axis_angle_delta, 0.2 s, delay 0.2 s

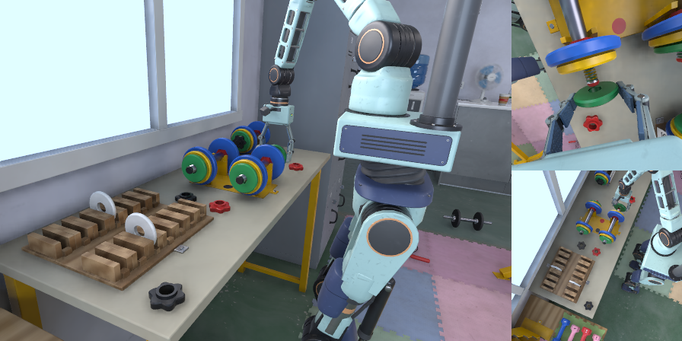R 350 -248 69, 0 1 -100, 100 -4 0, 88. Base. Camera 25 828 377, 33 -89 -31, -93 -36 5

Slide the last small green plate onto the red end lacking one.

position: 0.1 2.1 0.4; rotation: -0.94 -0.35 0.00 0.5; gripper: 7.6
base: 0.0 0.0 0.0
